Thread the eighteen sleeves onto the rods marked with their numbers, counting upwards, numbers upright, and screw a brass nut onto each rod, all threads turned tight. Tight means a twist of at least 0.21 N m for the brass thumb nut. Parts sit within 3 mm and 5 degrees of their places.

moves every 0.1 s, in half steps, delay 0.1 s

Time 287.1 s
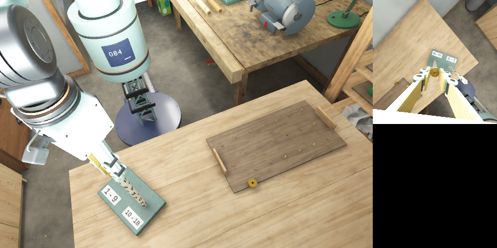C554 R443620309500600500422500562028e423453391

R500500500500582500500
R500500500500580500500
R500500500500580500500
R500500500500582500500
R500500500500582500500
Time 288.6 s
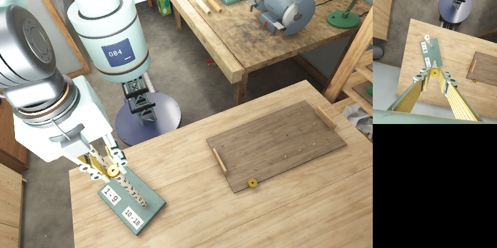C554 R443620309500600500588500547028e422453391

R500500500500500500511
hold
hold
R500500500
R500500500500492500500
R500500500500462500500
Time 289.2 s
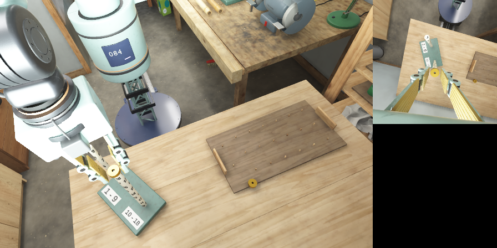C554 R443620309500600500588500548040e422453391

R500500500500432500500
R500500500500420500500
R500500500500418500500
R500500500500418500500
R500500500500418500500
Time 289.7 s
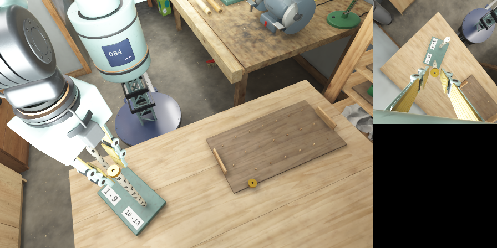C554 R443620309500600500541500591040e422453391

R500500500500418500500
R500500500500418500500
R500500500500418500500
R500500500500418500500
R500500500500418500500
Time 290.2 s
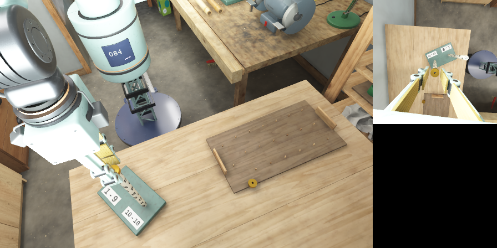C554 R443620309500600500457500590040e423453391

R500500500500418500500
R500500500500420500500
R500500500500420500500
R500500500500418500500
R500500500500418500500
